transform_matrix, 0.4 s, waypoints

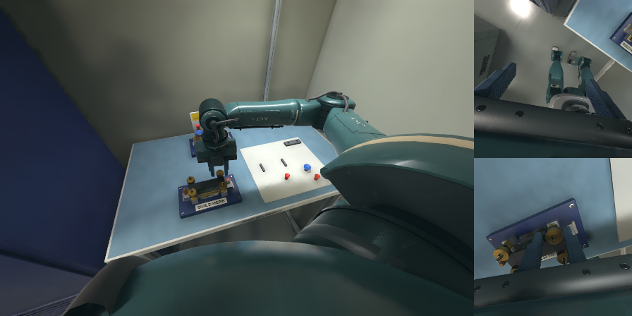R 403 -186 76, 0 0 -100, -46 -89 0, 33. L 300 217 337, 0 0 -100, 0 -100 0, 110. Base. Head -34 46. Camera 96 -46 480, 58 -40 -71, -57 -82 0
right matrix: 0.887 -0.461 0.002 0.403 -0.461 -0.887 0.000 -0.186 0.002 -0.001 -1.000 0.076; gripper: 0.033
left matrix: 1.000 0.001 0.001 0.300 0.001 -1.000 0.000 0.217 0.001 0.000 -1.000 0.337; gripper: 0.110
base: 0.000 0.000 0.000
head: -0.601 0.795

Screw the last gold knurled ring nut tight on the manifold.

right matrix: 0.918 0.396 0.003 0.403 0.396 -0.918 0.002 -0.186 0.004 -0.001 -1.000 0.076; gripper: 0.000
left matrix: 1.000 0.001 0.001 0.300 0.001 -1.000 -0.001 0.217 0.001 0.001 -1.000 0.337
head: -0.599 0.794
